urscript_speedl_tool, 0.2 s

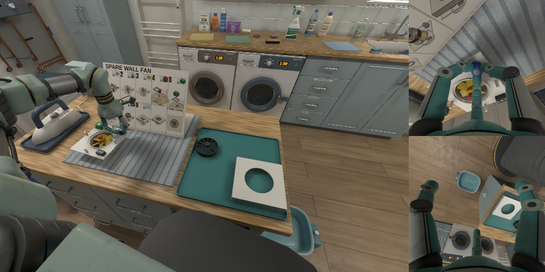R 472 228 99, 0 100 0, -93 0 38, 142, tips 0 -82 147, 71 41 147, -71 41 147. L -367 492 528, 1 100 0, 92 -1 -40, 16, tips 0 16 146, 13 -8 146, -14 -8 146. Base. Head 22 45. Camera 567, 0 71 70, 100 0 0

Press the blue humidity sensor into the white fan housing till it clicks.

speedl(in_tool([0.000, 0.000, 0.000, 0.00, 0.00, 0.00]), a=5) # right
rq_move(0) # right
set_thumb([0.000, 0.000, 0.000]) # right
set_index([0.000, 0.000, 0.000]) # right
set_middle([0.000, 0.000, 0.000]) # right
speedl(in_tool([0.001, 0.000, 0.000, 0.00, 0.00, 0.00]), a=5) # left
rq_move(251) # left
set_thumb([0.000, 0.065, 0.032]) # left
set_index([0.081, -0.045, 0.051]) # left
set_middle([-0.084, -0.047, 0.053]) # left
set_base([0.000, 0.000, 0.00])
set_head([0.00, 0.00])
